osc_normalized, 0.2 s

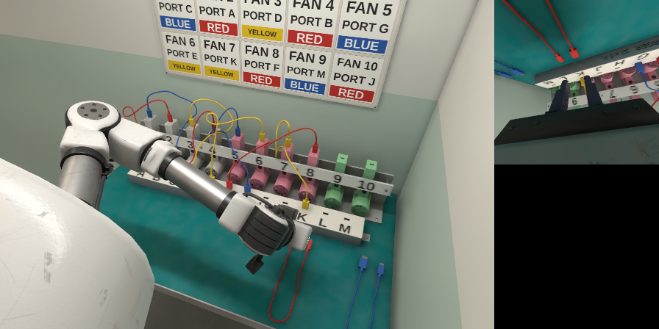R 662 -158 94, 68 -6 -73, 10 100 1, 29. Base. Camera 186 -260 691, 69 31 -65, 40 -92 -1

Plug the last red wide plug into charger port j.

[0.022, 0.003, -0.118, -0.011, -0.048, 0.135, 0.48, 0.000, 0.000, 0.000]
